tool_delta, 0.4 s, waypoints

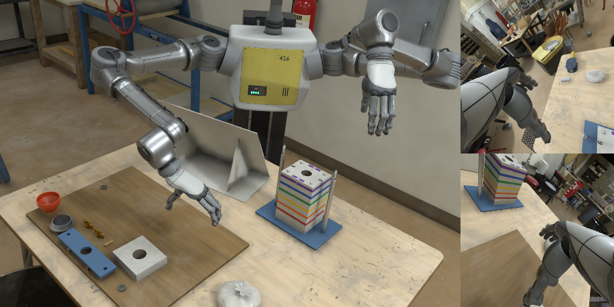R -61 804 974, 0 100 1, 94 0 -33, 104, tips 7 -22 127, 25 124 127, 7 125 128, -11 126 124. L 381 490 999, 0 100 0, -2 0 100, 104, tips 9 10 133, 25 -112 135, 6 -113 135, -11 -113 131. Base. Camera 953, 3 52 85, 100 -6 0

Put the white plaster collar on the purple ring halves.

R404392561500499550499t500499500i500501500m500500500r500500500 L500500499500500500500 B500500500
